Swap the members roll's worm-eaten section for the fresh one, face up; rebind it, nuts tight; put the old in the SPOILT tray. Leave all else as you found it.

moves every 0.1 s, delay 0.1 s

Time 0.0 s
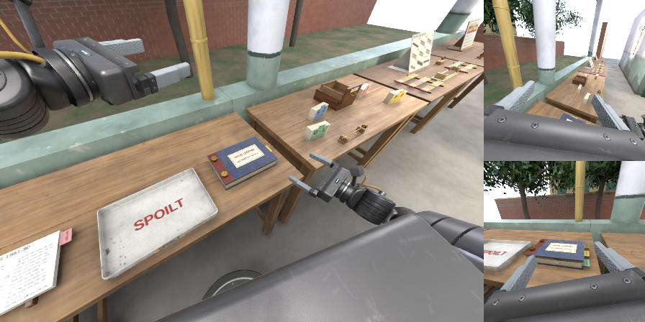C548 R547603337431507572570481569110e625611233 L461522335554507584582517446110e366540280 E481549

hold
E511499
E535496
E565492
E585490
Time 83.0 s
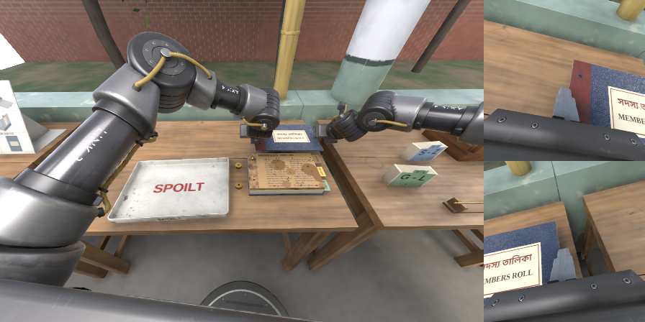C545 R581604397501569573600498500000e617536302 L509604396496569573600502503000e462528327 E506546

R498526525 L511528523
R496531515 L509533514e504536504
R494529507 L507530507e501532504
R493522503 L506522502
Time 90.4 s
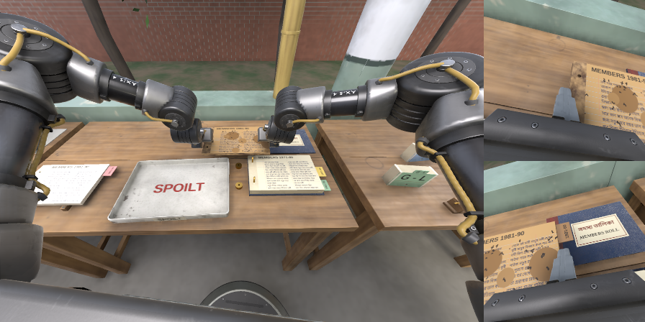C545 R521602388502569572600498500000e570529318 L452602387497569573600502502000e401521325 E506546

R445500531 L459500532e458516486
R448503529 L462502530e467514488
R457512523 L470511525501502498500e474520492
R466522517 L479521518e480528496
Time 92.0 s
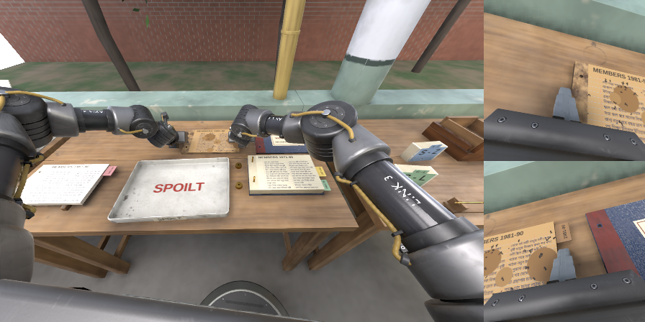C545 R498620405499568573600500501000e544548320 L425620405499568573600500501000e382541320 E506546

hold
hold
R500494499 L500493500
R500486499 L500485500
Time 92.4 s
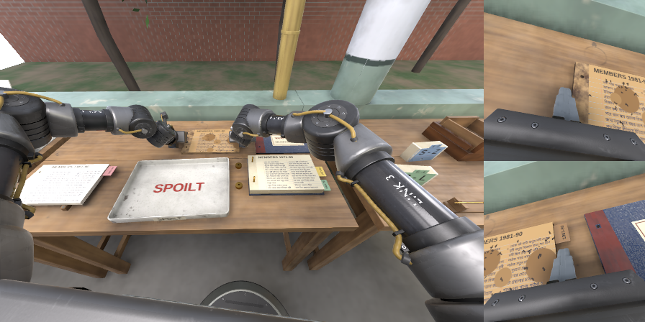C545 R498619405499568573600500501000e544548320 L425619405499568573600500501000e382540320 E506546

R501472500 L501471500
R502462499500501500500 L502462499
R509459495500503500500e508469498 L509460501500502500500
R517467488501506500500e513471498 L517468503501506500500
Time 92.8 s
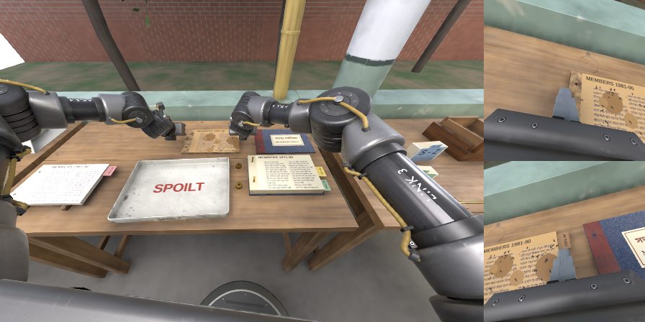C545 R499606404500568573600500500000e546539319 L426606405500568573600500500000e381533318 E506546

R527479483501510500500 L528480507501510500500
R533490478501512500500 L535490509501512500500e513495507
R535495476501514500500 L540494510501513500500e516497509
R537496474502515499500 L542495510502514500500e517500510
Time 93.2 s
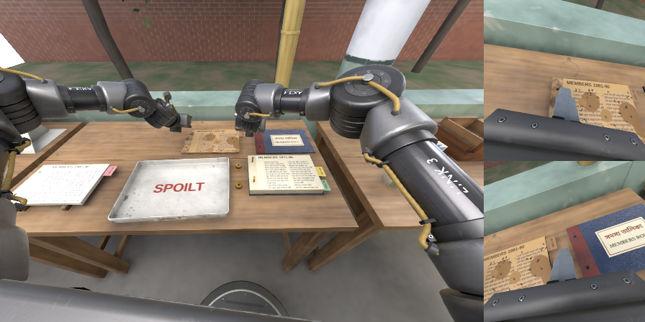C545 R511600396512567574599500484000e554531319 L439600408512567573599500484000e386530320 E506546

R535496474502515499500e506487498 L543496509502515500500e517502509
R534496474502515499500e500479495 L543496509502515499500e518502510
R534496474501515499500e495475493 L544495509502515499500
R533497474501515499500e492475492 L545496508502514499500
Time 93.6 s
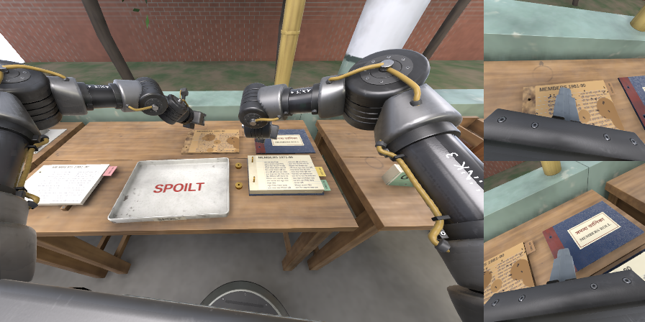C545 R525598385527564572594500465000e556524318 L457599412527565571593500464000e394531325 E506546

R532497474501515499500e489476491 L546496508502514499500
R531497475501515499500e487478491 L548496508502515499500
R531496475501516499500e485478490 L548496507501515499500
R529496475501515499500e484479489 L548496506501514499500
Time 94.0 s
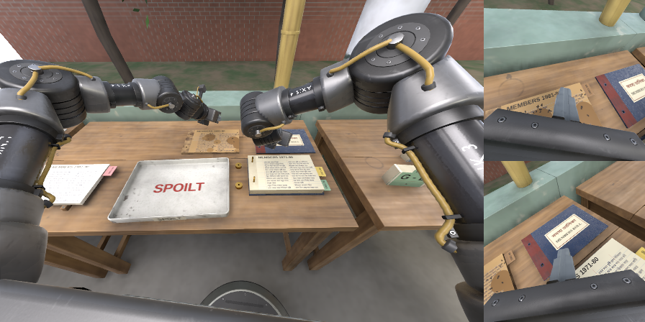C545 R538597375541563566585500447000e551515314 L476597415542563565584500446000e404533329 E506546

R528496475501515499500e482480488 L549495506502514499500
R528497476501515499500e486485491 L550495506502515499500
R526497478500515499500e488489493 L548496505501514498500
R524497480500514498500e489491493 L545497504501513498500
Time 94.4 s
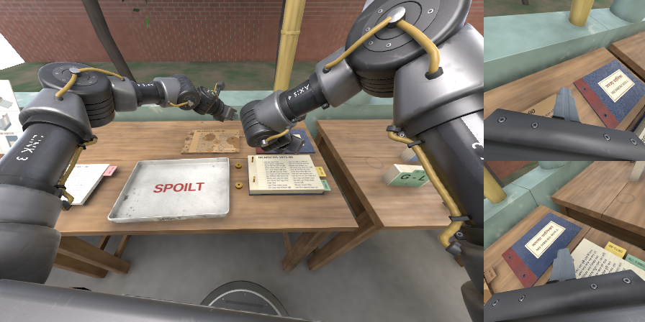C545 R549595366555561557572500431000e546508310 L496596417555562556571500430000e418535333 E506546

R518498485500511499500e492495495 L535497503501510499500
R512498490500507499500 L524498501501507500500
R505499495500504500500 L512498500
hold
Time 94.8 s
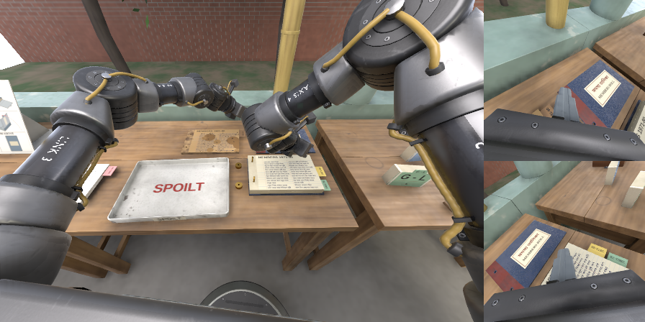C545 R554594361561560551564500423000e544506309 L507595418561561551564500423000e426537334 E506546

hold
hold
hold
hold
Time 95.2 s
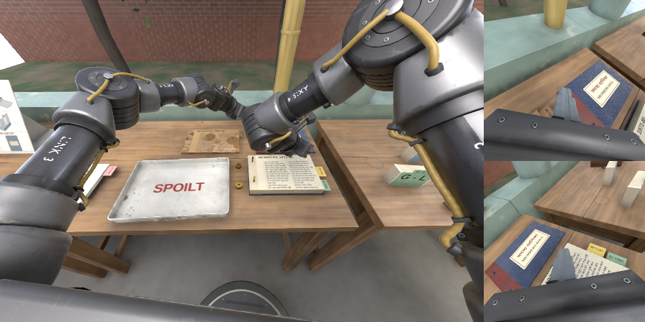C545 R554594361562560551564500423000e545506309 L507595418561561551564500423000e426537334 E506546

B493500502
B482500505
L499498498 B469500507
B459500510
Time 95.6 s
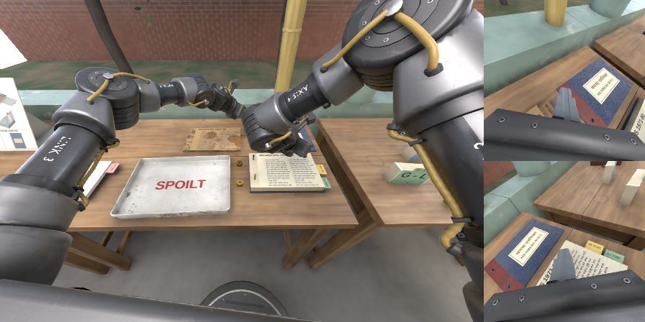C545 R554595361562561550564499423000e544506307 L507595418561561551564500423000e426537333 E506546

B449499513
B442499515
B437499514
B437499514
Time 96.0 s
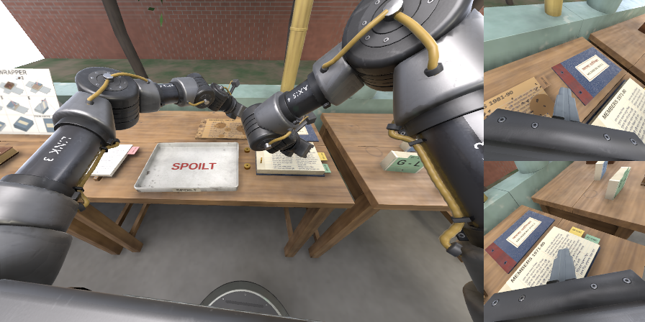C545 R554594361562560551564500423000e545506309 L507595418561561551564500423000e427537334 E506546

B436499515
B440499514
B447499513
B456500511
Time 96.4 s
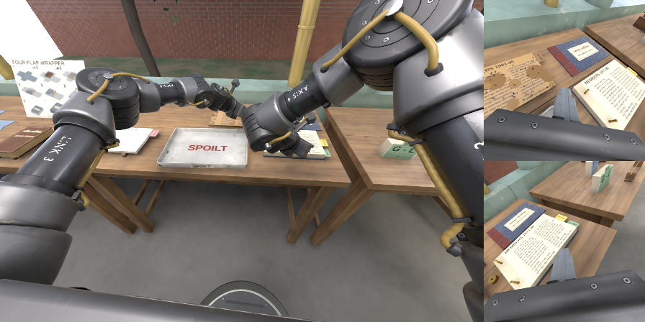C545 R554594361562560551564500423000e545506310 L507594418561560551564500423000e427537335 E506546

B466500507
B478500505
B491500504
B499500507
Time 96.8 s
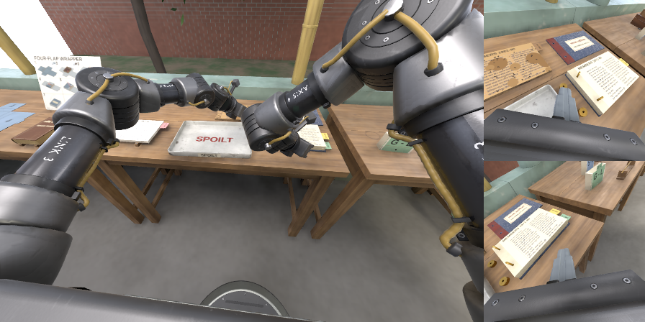C545 R554594362562560551564500423000e545506310 L507594418561560551564501423000e426537335 E506546

B502500518
B503500531
L497498499 B504500542
R497498499 B504500552
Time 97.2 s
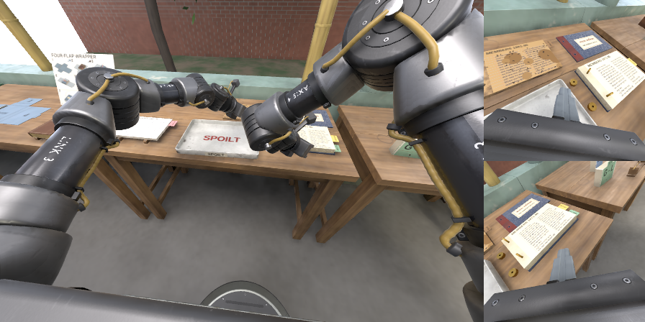C545 R554594361562560551564500423000e544506309 L507594418561561551564500423000e426537334 E506546

L498500500500500499500 B505500562
B505500568
R499500500500499499500 L498500500 B506500574
B506500575
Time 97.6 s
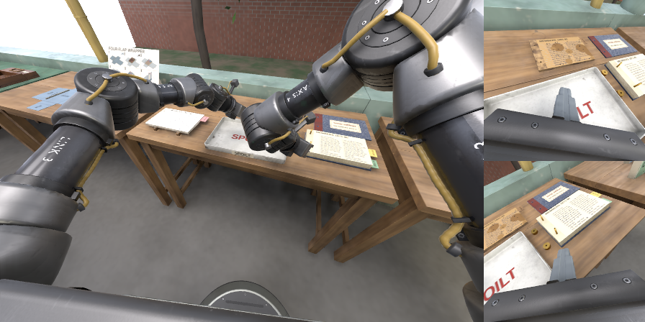C545 R554594361562560551564500423000e544506309 L506595418561560551564500423000e426537334 E506546

B506500578
B506500577
B506500573
B505500567
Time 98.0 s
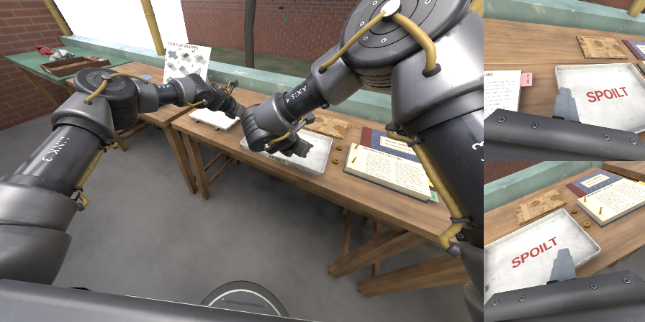C545 R554594361562560551564499423000e544506309 L506595418562560551564500423000e426537334 E506546

B504500560
B504500552
L502499499 B503500541
R502500500 B503500530
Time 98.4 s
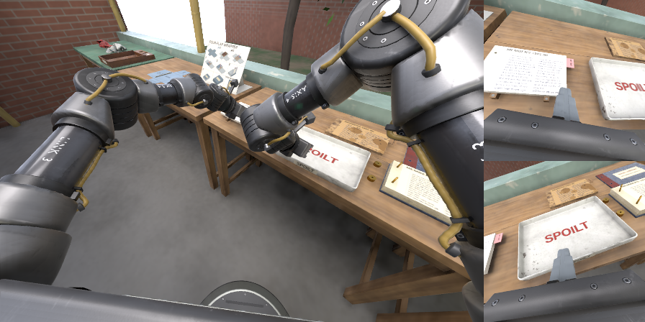C545 R554594361562560551564499423000e544506309 L506594418562560551564500423000e426537334 E506546

B502500517
R503500499500501501500 L503500500 B502500506
B509500502
B521500503
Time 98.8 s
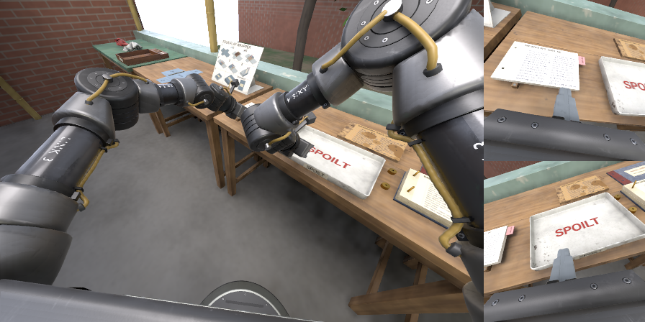C545 R554594361562560551564500423000e545506310 L507594418562560551564500423000e426538335 E506546

B534500507
B544500511
B553501513
B560501514
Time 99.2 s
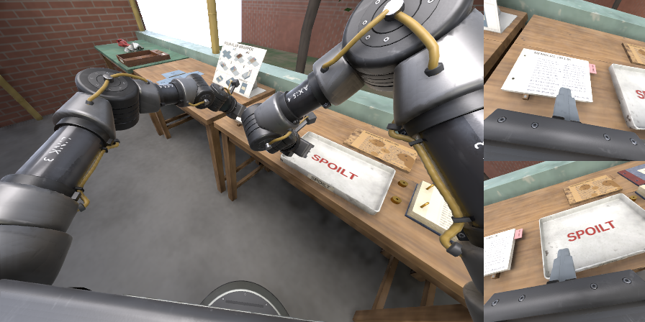C545 R554594361562560551564500423000e545506309 L507594418561560551564500423000e426537334 E506546

B563501513
B564501513
B561501513
B557501512
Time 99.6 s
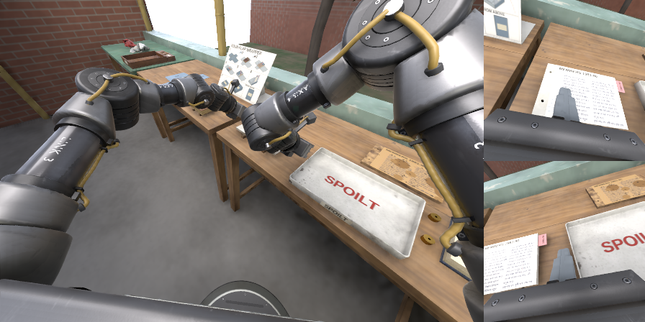C545 R554595361562560550564500423000e544506308 L507595418561560551564500423000e426537334 E506546

B549501510
B540500507
B528500504
B516500504
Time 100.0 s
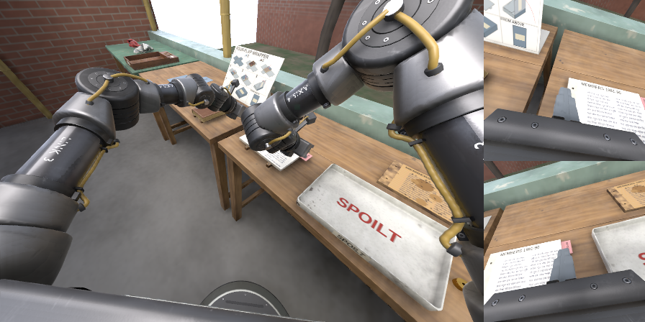C545 R554595361562560550563499423000e545506308 L507595418562560551564499423000e426537333 E506546

hold
hold
hold
hold
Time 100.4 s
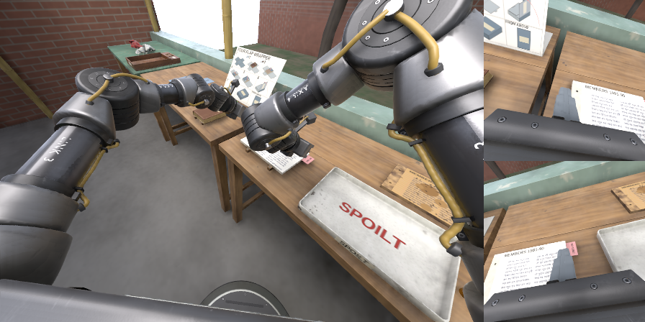C545 R554594361562560551564500423000e545506309 L507594418562560551564500423000e426537335 E506546

hold
hold
hold
hold
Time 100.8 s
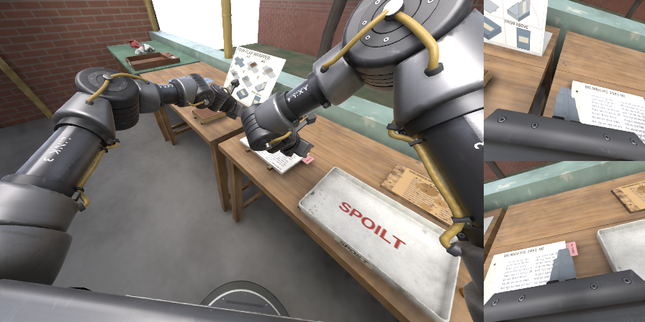C545 R554594361562560551564500423000e545506309 L507595418562560551564500423000e426537334 E506546

hold
hold
hold
R501507499 L502507499
